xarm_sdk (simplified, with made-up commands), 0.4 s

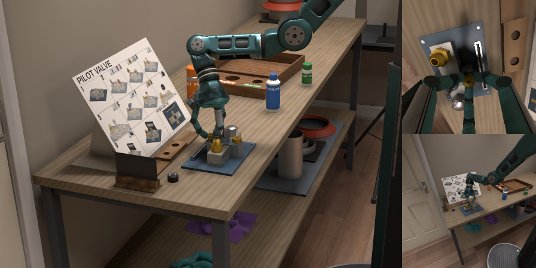R 492 -167 918, 0 0 -100, 1 -100 0, 20, tips 0 -19 151, 16 9 151, -15 9 151. Base. Camera 1144 1322 1636, -35 -85 -40, -92 40 -3
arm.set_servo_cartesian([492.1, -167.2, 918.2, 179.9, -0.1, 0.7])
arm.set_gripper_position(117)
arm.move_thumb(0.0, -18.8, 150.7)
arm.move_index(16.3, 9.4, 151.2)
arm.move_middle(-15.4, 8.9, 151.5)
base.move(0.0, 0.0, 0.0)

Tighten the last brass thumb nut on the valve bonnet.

arm.set_servo_cartesian([491.5, -166.5, 919.4, 180.1, -0.3, -39.1])
arm.set_gripper_position(35)
arm.move_thumb(0.0, -17.1, 149.9)
arm.move_index(13.3, 8.4, 150.2)
arm.move_middle(-12.2, 6.8, 150.6)
base.move(-0.1, 0.0, 0.0)
